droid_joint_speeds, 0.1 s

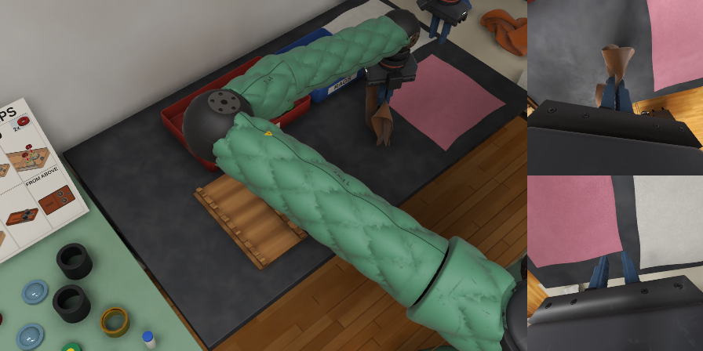R joints 96 65 -104 101 92 -83 -54, 754 -461 86, -4 0 -100, 100 0 -4, 24. L joints 99 19 -101 109 96 -78 59, 646 -114 142, -1 -3 -100, -49 -87 3, 4. Torso joints 674. Base. Camera 106 683 1091, 46 -37 -81, -62 -78 0

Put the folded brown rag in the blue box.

[0.00, 0.00, 0.00, 0.00, 0.00, 0.00, 0.00, 0.78, -0.02, -0.10, 0.04, -0.17, -0.01, -0.09, -0.73, 0.98, 0.000, 0.000, 0.000, 0.00]
